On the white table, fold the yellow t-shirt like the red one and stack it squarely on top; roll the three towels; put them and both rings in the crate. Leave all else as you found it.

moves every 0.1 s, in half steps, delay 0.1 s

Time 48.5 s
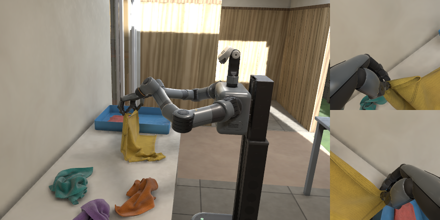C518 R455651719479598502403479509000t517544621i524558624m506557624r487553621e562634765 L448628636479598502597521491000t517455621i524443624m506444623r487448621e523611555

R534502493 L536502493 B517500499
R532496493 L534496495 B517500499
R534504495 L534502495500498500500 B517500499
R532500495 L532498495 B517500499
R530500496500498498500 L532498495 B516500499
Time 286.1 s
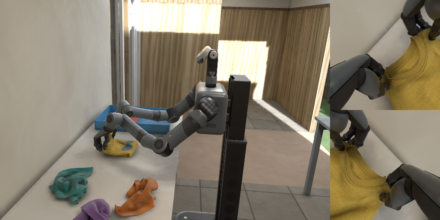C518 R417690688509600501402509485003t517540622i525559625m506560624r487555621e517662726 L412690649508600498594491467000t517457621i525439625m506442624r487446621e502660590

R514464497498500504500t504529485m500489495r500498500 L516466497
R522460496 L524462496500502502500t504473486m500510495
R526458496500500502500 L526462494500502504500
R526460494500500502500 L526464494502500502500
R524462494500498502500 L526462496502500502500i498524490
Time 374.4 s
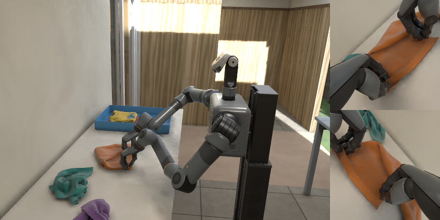C518 R451697647499600500406499465000t517540623i524555625m506555625r487556621e544618705 L456697607500600500598500481000t519457620i525440624m506441624r487445621e526671527

Rt500497500i500503500m500503499r500502500
R496500498t500492500i501508500m500508500r499508500
R496500498t500496500i500504500m500503500r500504500
R496500498t500492500i501508500m500508500r499508500
R496502498t500497500i500503500m500503500r500503500
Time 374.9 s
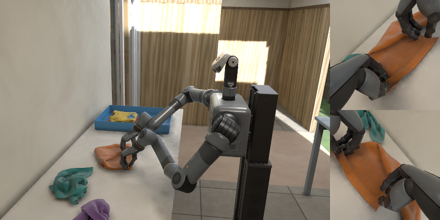C518 R451696647499600500406499465014t517531623i525562625m506562625r486563621e544618704 L456697607500600500598500481000t519457620i525439624m506441624r487445621e526671527

R496502498t500492500i501508500m500508500r499507500
R496504498t500489500i501511500m500511500r499510500
R498510498498500502500
R500516500498500504500
R500516502498500504500r500502500
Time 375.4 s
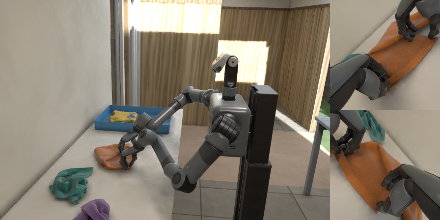C518 R450698646498600499406498465040t517519624i526575625m506576625r485575621e543619704 L456697607500600500598500481000t519457620i525440624m506441624r487445621e526671527

R500512502498500504500
hold
Lm500510496
R498508500t500501500i500498500m500498500r500499500
Rt500506500i500497500r500495500
Rt501513498i500494499m500497499
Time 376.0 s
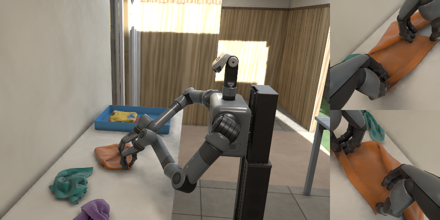C518 R450699646496600499406496465042t517517623i526575625m506575625r485575621e544621704 L456697607499600500598501481000t519457620i525439624m506441624r487445621e526671527

Rt501518497i499492499m500496499r500496500 Lt502477488
Rt502517497i499492499m500495499r500497500 Li498520492
R498506500i500494499m500495499r500496500
Rt500502500i500497500m500496500r500495500
Rt499497501i500499500r500496500 Lr500501500
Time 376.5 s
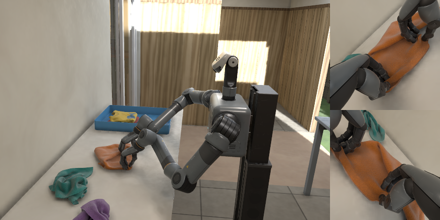C518 R450700646496600499406496465014t518537621i525566623m506570623r486568621e544621704 L456697607499600500598501481000t519457620i525440625m506441624r487445621e526671527

Rt499495502i500500501r500496500
Rt499495502i500501501r500498500 L498506498
Rt499493502i500503501m500500501r500502500
Rt499490502i500504501m500502501r500505500
Rt500490501i500504500r499506500
Rt500490501i500503500m500502500
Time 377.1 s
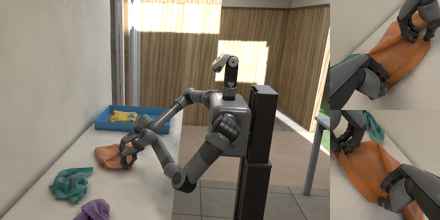C518 R450699646496600499406495465020t517532622i525568625m506569624r486567621e544621704 L456697607499600500598501481000t519457620i525440625m506441624r487446621e526671527

Rt500491501i500503500m500502500
Rt500492501i500501500
Rt500492501
Rt500501500i500499500r500495500
Rt501510498i500494499m500497499
Rt501520496i499490498m500494499
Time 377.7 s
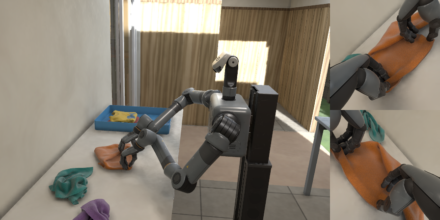C518 R450699646496600499406496465031t517524623i526570625m506571624r485570621e544621704 L456697607499600500598501481000t519457620i525440625m506441624r487446621e526671527

R498506500t502523493i499488497m500493498
Rt502522492i499488496m500492498r500498500
Rt501511496i499492498r500496500
Rt501505499i500494499m500496500
R498502500t500503500r500496500
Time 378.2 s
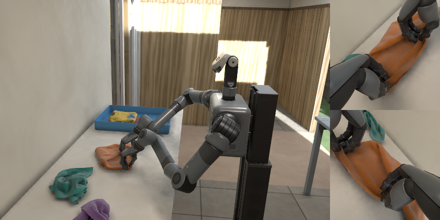C518 R450700646496600499406496465001t518544618i525561622m506563622r486565621e544621704 L455697607499600500598501481000t519457620i525440625m506441624r487446621e526671527

Rm500497500r500497500
Rt500503500r500497500
R498504500t500505499i499493498m500497499r500497500
Rt501507498i499492498m500496499
R498504500
Rt501510496i499490497m500495499r500499500
R498504500t501513494i499488496m500494498r500499500
Rt502517492i499486495m500492498r500498500
Rt503521490i499484494m500491497
Rt503522489i499483493
Rt503523488i499482493m500491496r500498500
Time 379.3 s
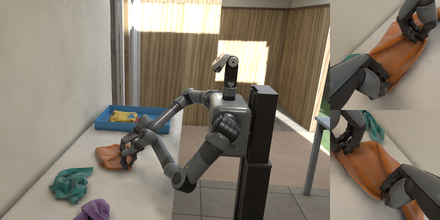C518 R449699646496600499406495465000t518544620i525559624m506560624r487556621e544621704 L456697607499600500598501481000t519457620i525440625m506441624r487446621e526671527

R498506500m500490496
Rt503523488
Rt503524488i498482492r500499500
Ri498481492m500490496
Rm500489496r500499500
Rt503524487
Rt503525487m500489495r500499500
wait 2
R496490500500498498500 L494492501500498500500
R492476501 L490478501
R490466501502496498500i498480491 L488468499500496500500
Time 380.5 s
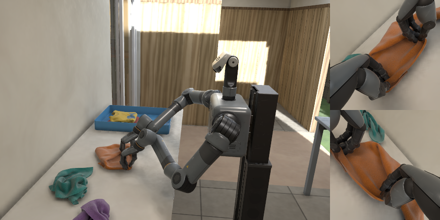C518 R449699646496600498407496465000t518544621i525558625m506559625r487553621e544620704 L455697607499600500598501481000t519457620i525440625m506441624r487446621e526671527

R492462501502496498500r500499500 L490466499t503476488e474480498
R492462501502496498500 L492464501500496500500e463474491
R492464501500496496500 L490466501e470478497
R492464501500496496500 L490468501500496498500i498521492e482486506
R492460501 L488464501m500511495
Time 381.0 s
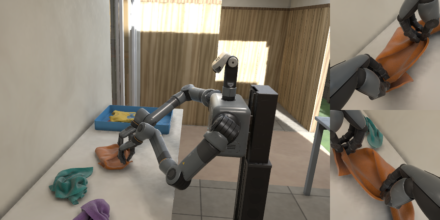C518 R447689646499600499408498461000t518544621i525558625m506559625r487552621e542614704 L452688607499600500599501484000t519456620i525439625m506441625r487446621e519666527

R492444501502500502500 L488446501500500502500i498521491r500501500
R492428501501504506500 L486428501501504506500t503475487i498521491
R494418501501506506500 L484420502499506508500
R494418501501506506500e513462505 L484418502499508506500
R492418501499506506500m500488495 L484418502499508506500e469466509
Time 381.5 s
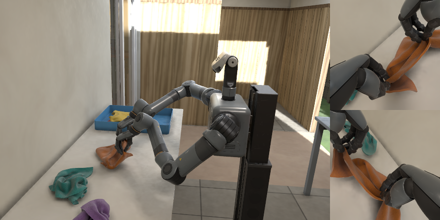C518 R444673647497600500407497463000t518544621i525558625m506559625r487552621e543607705 L449672608497600500599503483000t519457621i525440625m506442625r487447621e514661530

R492420501499506506500 L484418500501506506500
R492418501499506506500 L482418500501506506500
R494420501500506504500 L484420500499506506500
R492418501501506506500 L484418502499506506500i498522491
R492420501499506506500 L482418502501506506500
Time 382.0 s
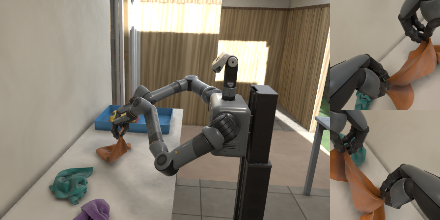C518 R442651647491600500406491468000t518544621i525558625m506559625r487552621e545599705 L444650608491600500597509477000t519457621i525439625m506442625r487447621e506652533

R492420501499506506500 L482420502501506508500
R494418501501506506500 L484420502499506508500
R496416500501504508500 L490418499499504508500
R500416500501504510500 L494414499501504508500e477452508
R502416500501504510500 L496414500501504510500
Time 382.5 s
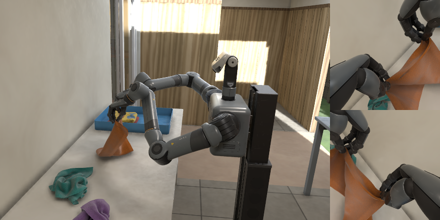C518 R440629648485599500405485473000t518544621i525558625m506559625r487552621e546593705 L440628608485599500595515472000t519457621i525439625m506442625r487447621e500641537

R502416500501504508500 L496416500501504510500
R502414500501502508500e504476496 L496416500501504510500
R502416500499502510500e503472494 L496416500501502510500
R500416500499504510500 L496416498501502510500m500511495
R502416500501504510500 L496416498501504510500
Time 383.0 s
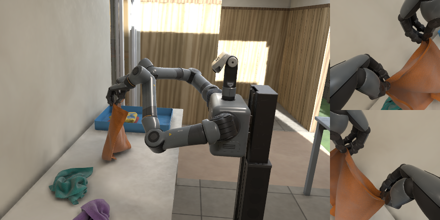C518 R439607648476597501406477476000t518544621i525558625m506559625r487552621e548587703 L438606608476597501592523469000t519457621i525439625m506442625r487447621e495628540

R502416498501502510500 L496416500501504510500
R502416498501502510500 L496416498501502510500r500501500
R502416500501504508500 L496416498501502510500
R502416500501504508500 L496416500501504510500
R500416500501504510500 L496416500501504510500
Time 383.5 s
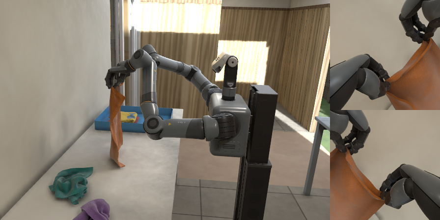C518 R439584648468595502407469479000t518545621i525558625m506559625r487552621e545583701 L437583608468595503589531467000t519457621i525439625m506442625r487448621e493614543

R500422500501502510500 L496420498501504510500
R502450500501502506500 L498450500
Rt504525487
L500500500
hold
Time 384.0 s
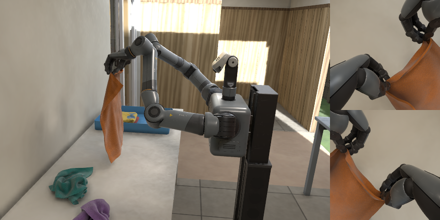C518 R439568648462593504409464481000t518545621i525558625m506559625r487552621e542579698 L436567609462593504586536465000t519456621i525439625m506442625r487448621e493603546

hold
hold
R504498498
L502500498
R502498500
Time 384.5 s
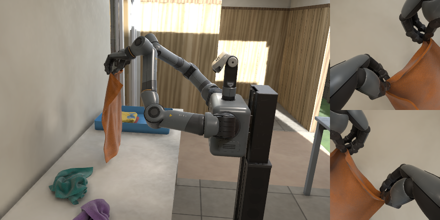C518 R439569648462593504409464481000t518545621i525559625m506560626r487552621e542579698 L436567608462593504586537465000t519456621i525439625m506442625r487448621e493603545

hold
hold
hold
hold
hold
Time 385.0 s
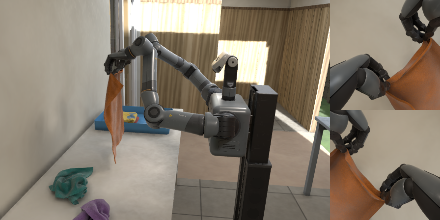C518 R440568648462593504409464481000t518545621i525559625m506560626r487552621e543579698 L436567608462593504586537465000t519456621i525439625m506442625r487448621e493603545

hold
hold
hold
hold
hold
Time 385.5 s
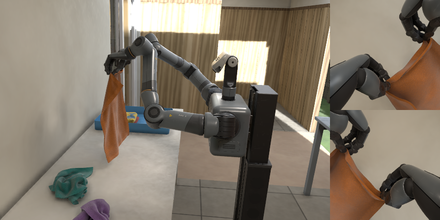C518 R439568648462593504409464481000t518545621i525559625m506560626r487552621e543579698 L436567608462593504586537465000t519456621i525439625m506442625r487448621e493603545

hold
hold
hold
hold
hold
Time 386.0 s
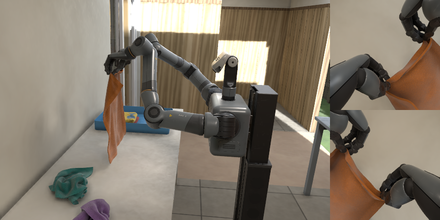C518 R439568648462593504409464481000t518545621i525559625m506560626r487552621e543579698 L436567608462593504586537465000t519456621i525439625m506442625r487448621e493603545

hold
hold
hold
hold
hold
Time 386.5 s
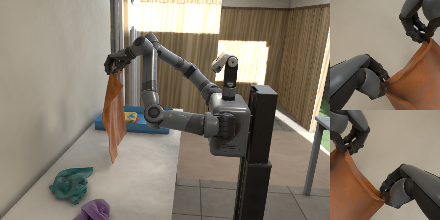C518 R439568648462593504409464481000t518545621i525559625m506560626r487552621e543579698 L436567608462593504586537465000t519456621i525439625m506442625r487448621e493603545

hold
hold
hold
hold
hold
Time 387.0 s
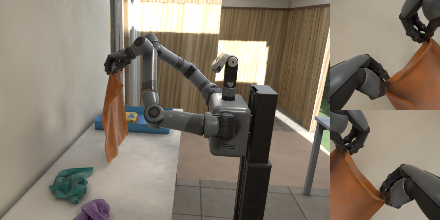C518 R439568648462593504409464481000t518545621i525559625m506560626r487552621e543579698 L436567608462593504586537465000t519456621i525439625m506442625r487448621e493603545

hold
hold
hold
hold
hold
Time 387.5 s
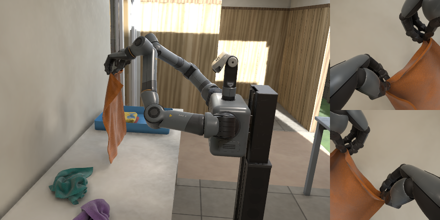C518 R439568648462593504409464481000t518545621i525559625m506560626r487552621e543579698 L436567608462593504586537465000t519456621i525439625m506442625r487448621e493603545

hold
hold
hold
hold
hold
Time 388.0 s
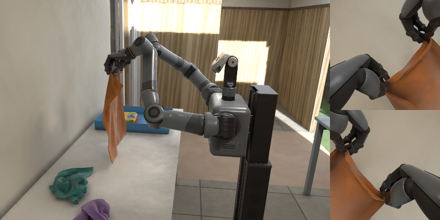C518 R439568648462593504409464481000t518545621i525559625m506560626r487552621e543579698 L436567608462593504586537465000t519456621i525439625m506442625r487448621e493603545

hold
hold
hold
hold
hold
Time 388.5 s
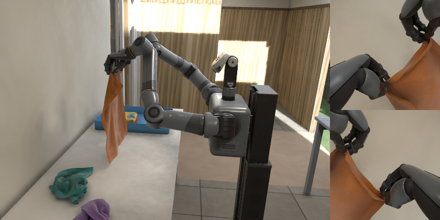C518 R439568648462593504409464481000t518545621i525559625m506560626r487552621e543579698 L436567608462593504586537465000t519456621i525439625m506442625r487448621e493603545

hold
hold
B499500497
B493500486
B485500468
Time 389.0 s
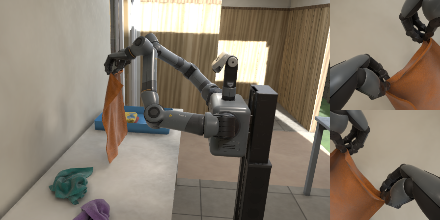C518 R440569648462593504409464481000t518545621i525559625m506560626r487552621e543579698 L436568609462593504586537464000t519456621i525439625m506442625r487448621e493603545

R508496503 L509496505 B477501449
R515492508 B472502437
L514494508 B469502435
B471502441
B476501452
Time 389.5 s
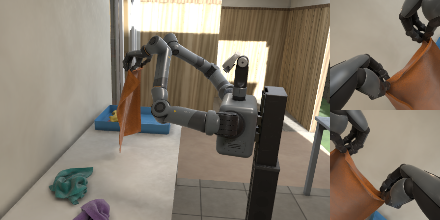C518 R471568676464592511407463500000t517545621i525558625m506560626r487552621e577579703 L459567638464592511577537448000t519456621i525439625m506442625r487448621e500603562

R491502491500500500500 B484501467
B493500487
R490504497 L490504497
hold
hold
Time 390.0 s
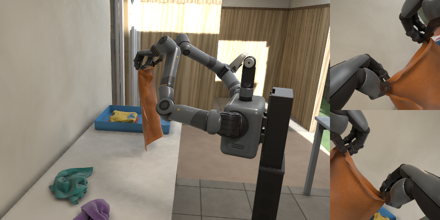C518 R483569683464592514407463508000t517545621i525558625m506560626r487552621e597579703 L469567647465592514573537442000t519456621i525439625m506442625r487448621e505603570

hold
hold
hold
R498500501
hold
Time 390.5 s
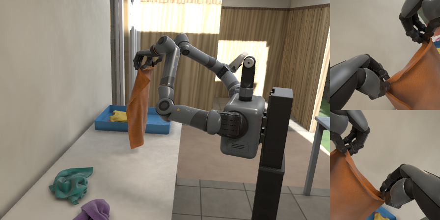C518 R483568683464592514407463508000t517545621i525558625m506560626r487552621e596579703 L469567646465592514573537442000t519456621i525439625m506442625r487448621e505603570

hold
hold
hold
hold
hold
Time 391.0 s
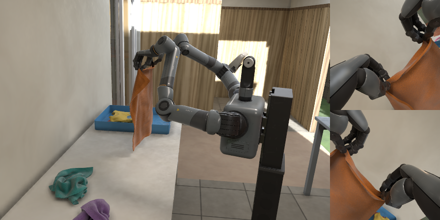C518 R483568683465592514407463508000t517545621i525558625m506560626r487552621e596579703 L468567646465593514573537442000t519456621i525439625m506442625r487448621e505603570

hold
hold
hold
hold
hold
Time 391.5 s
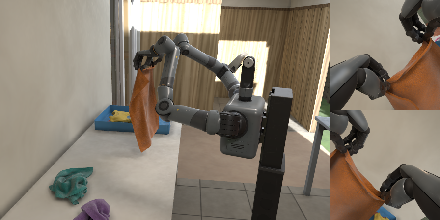C518 R483568683465592514407463508000t517545621i525558625m506560626r487552621e596579703 L468567647465593514573537442000t519456621i525439625m506442625r487448621e505603570

hold
hold
hold
hold
hold
